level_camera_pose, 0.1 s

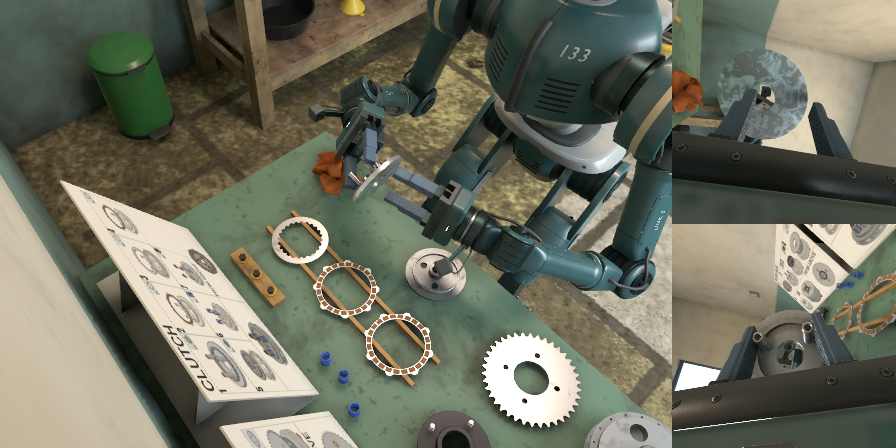R 43 719 630, -2 -8 -100, -44 89 -6, 57. L 103 714 589, -85 -14 50, 12 -99 -7, 58. Base. Camera 889, 0 81 58, 100 0 0
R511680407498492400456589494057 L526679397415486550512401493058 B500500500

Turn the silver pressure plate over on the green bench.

R512681407502497400449586497047 L524682393413509548498401515024
